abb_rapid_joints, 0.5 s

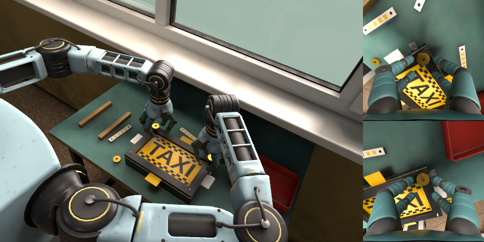R joints 80 63 -79 107 -94 94 -28, 461 -284 83, 0 -1 -100, -32 -95 1, 35, tips 18 -25 131, 19 25 131, -19 25 131, -19 -25 131. L joints 88 -2 -88 70 -93 91 40, 468 -84 83, 0 0 -100, 85 -52 0, 35, tips 19 26 131, 19 -26 131, -19 -25 131, -19 25 131. Torso joints 580. Base. Camera -11 -420 731, 62 32 -72, 55 -83 10
T_ROB_R: MoveAbsJ [80.4,63.1,-79.1,106.7,-93.8,93.8,-28.5], vmax, fine, tool0;
T_ROB_R: g_MoveTo 34.6;
T_ROB_R: Set_thumb [18.5,-25.5,130.9];
T_ROB_R: Set_index [18.6,25.3,130.8];
T_ROB_R: Set_middle [-18.6,25.2,130.7];
T_ROB_R: Set_ring [-18.6,-25.5,130.7];
T_ROB_L: MoveAbsJ [87.8,-2.3,-87.8,69.5,-93.3,91.4,40.1], vmax, fine, tool0;
T_ROB_L: g_MoveTo 35.2;
T_ROB_L: Set_thumb [18.8,25.5,130.7];
T_ROB_L: Set_index [18.6,-25.8,130.8];
T_ROB_L: Set_middle [-18.6,-24.9,130.9];
T_ROB_L: Set_ring [-18.6,25.4,130.9];
Set_torso [580.0];
Set_base [0.0,0.0,0.0];

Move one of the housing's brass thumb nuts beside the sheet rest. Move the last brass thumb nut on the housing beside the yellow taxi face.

T_ROB_R: MoveAbsJ [79.2,58.2,-77.1,102.1,-95.2,95.1,45.7], vmax, fine, tool0;
T_ROB_R: g_MoveTo 34.8;
T_ROB_R: Set_thumb [18.5,-26.3,131.0];
T_ROB_R: Set_index [18.6,25.4,130.8];
T_ROB_R: Set_middle [-18.6,25.0,130.8];
T_ROB_R: Set_ring [-18.6,-24.7,130.7];
T_ROB_L: MoveAbsJ [88.4,2.8,-88.6,76.6,-91.9,91.1,-32.2], vmax, fine, tool0;
T_ROB_L: g_MoveTo 35.5;
T_ROB_L: Set_index [18.6,-25.9,130.8];
T_ROB_L: Set_middle [-18.6,-25.0,130.6];
T_ROB_L: Set_ring [-18.6,25.2,130.5];
Set_base [0.0,-0.1,0.0];
